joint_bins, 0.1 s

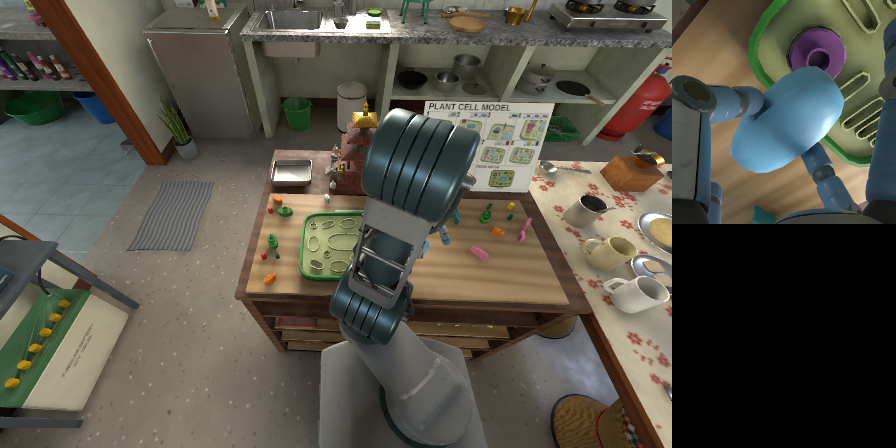R joints -38 68 3 133 1 44 -32, 426 -42 107, 0 -1 -100, 100 2 0, 50, tips 0 -35 157, 103 0 154, 0 34 158, -102 0 154. Torso joints 538. Base. Camera 14 163 742, 60 0 -80, 0 -100 0

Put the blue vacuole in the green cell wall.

119 119 131 124 128 129 147 56 128 128 128 128 128 128 128 128 128 128 128 128 128 128 128 128
